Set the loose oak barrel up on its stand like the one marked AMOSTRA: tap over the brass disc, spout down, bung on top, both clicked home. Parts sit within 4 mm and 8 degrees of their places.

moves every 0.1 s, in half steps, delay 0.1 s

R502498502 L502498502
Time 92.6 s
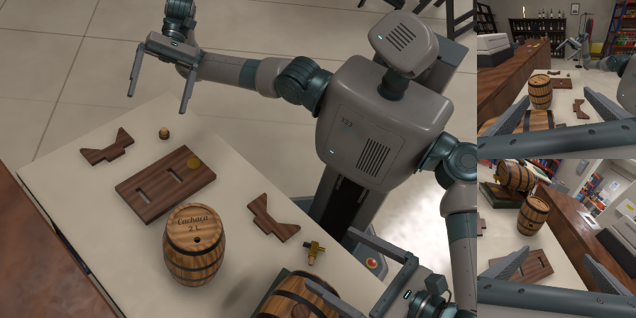C551 R467713458485546413409459494128e483757555 L563698351432534565564487575128e655745322

R502494502 L502494500
R502486502e500486500 L504486499e498488500
R504472499e500472500 L504472499e500476500
R504456499e500458500 L504458501e500460500
R504444501e498446500 L504444501e498448500
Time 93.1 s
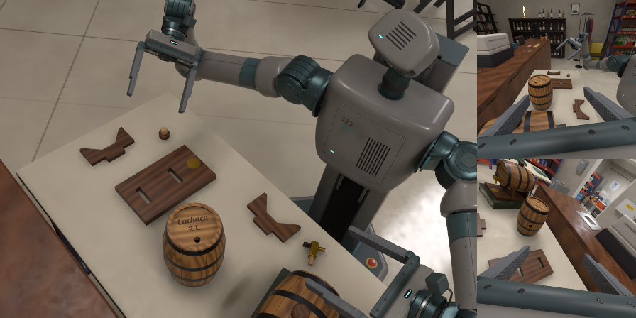C551 R466710458485546413409459494128e483754555 L563695351432534565564486575128e655741322

R502432502e494434501 L504432501e496438499
R502434502e496434501 L502434502e496438499
R504434501e496436501 L502436502e498440498
R504442501e500444500 L502444502e500446500
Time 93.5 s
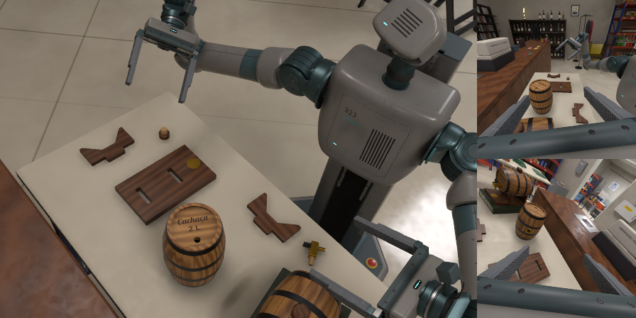C551 R466700458485546413409459494128e483743555 L563685351432534565564486575128e655731322

R504440499e498442500 L504442499e498444500
R502444500e500446500 L504446499e500446500
R502444500e500444500 L504444499e498446500
R502444502e500446500 L502444502e500446500
